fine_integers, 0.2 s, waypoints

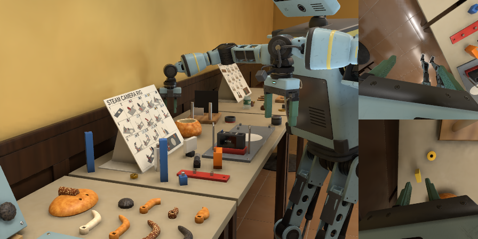R 397 -679 939, 2 1 -100, -93 36 -1, 36. L 420 306 1103, 0 0 -100, 0 -100 0, 110. Base. Camera 1145 1309 1376, -36 -91 -22, -93 38 -2
39729,-67870,93948,-17616,25776,-25,3587,42045,30563,110265,31379,13,-52,11000,0,0,0

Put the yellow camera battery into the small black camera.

39603,-67916,92949,-17656,25837,-102,3587,42062,30587,110253,31380,13,-54,11000,-2,-12,-5
